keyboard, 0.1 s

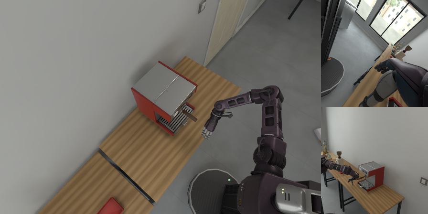R 260 1132 350, -3 99 -12, -52 -11 -85, 81, tips 12 -11 103, 17 88 105, 4 89 105, -11 90 102, -23 88 86. Base. Camera 2134, -5 90 43, 100 6 0

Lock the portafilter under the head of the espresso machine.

esc
